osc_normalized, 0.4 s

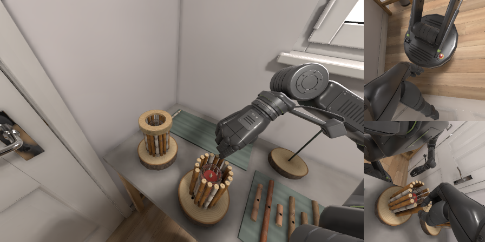R 289 -246 986, 17 7 -98, -18 98 4, 1, tips 15 35 124, 16 57 125, 7 45 63, -10 43 56, -22 42 51. L 219 262 640, 16 45 -88, 38 79 48, 96, tips 15 12 123, 21 -106 124, 4 -106 125, -13 -107 122, -28 -104 102. Base. Head -24 32. Camera 156 -37 1272, 68 -35 -65, -41 -91 7

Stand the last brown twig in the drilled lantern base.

[-0.025, 0.024, -0.009, 0.017, 0.006, 0.000, 1.00, 0.000, 0.000, 0.000, 0.000, 0.000, 0.000, 0.000, 0.000, 0.000, 0.000, 0.000, 0.000, 0.000, 0.000, 0.000, 0.000, 0.000, 0.000, 0.000, 0.000, 0.000, -1.00, 0.000, 0.000, 0.000, 0.000, 0.000, 0.000, 0.000, 0.000, 0.000, 0.000, 0.000, 0.000, 0.000, 0.000, 0.000, 0.000, 0.000, 0.000, 0.000, 0.000]
